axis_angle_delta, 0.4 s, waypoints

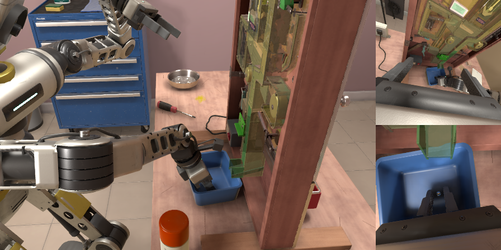R 486 162 23, 39 24 -89, 53 -85 0, 24. L 335 322 392, 86 -10 -50, 5 -96 28, 110. Camera 596 -469 660, -22 80 -56, 97 26 0

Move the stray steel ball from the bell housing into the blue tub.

right position: 0.0 0.0 0.4; gripper: 2.4
left position: 0.0 0.0 0.0
